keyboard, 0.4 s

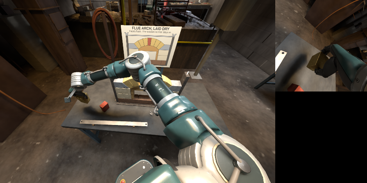R -390 507 401, 5 98 20, -96 -1 27, 51, tips 15 13 124, 23 79 125, 6 78 125, -10 41 57, -22 41 52. Base. Camera 685, 0 75 66, 100 0 0

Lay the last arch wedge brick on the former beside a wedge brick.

> d70 r84 i2 e22 l1 x15 ring -1 1 -1 little -1 2 -2
